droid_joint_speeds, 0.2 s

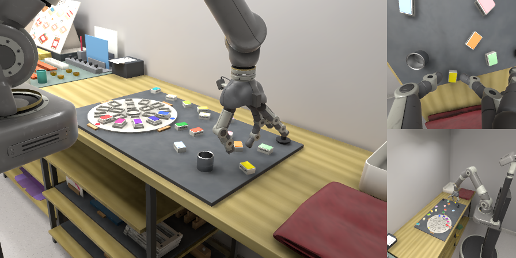R joints 19 33 -12 111 0 39 -25, 518 -255 84, 4 -4 -100, 93 -37 5, 39, tips 0 -32 175, 30 125 157, 0 30 178, -30 124 157. Torso joints 780. Base. Camera -212 -668 492, 72 56 -41, 63 -78 4

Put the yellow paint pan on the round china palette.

[0.19, 0.17, -0.01, -0.13, 0.08, -0.08, -0.05, 0.74, 0.000, 0.000, 0.000, 0.000, 0.000, 0.000, 0.000, 0.000, 0.000, 0.000, 0.000, 0.000, 0.000, 0.000, 0.000, 0.00]
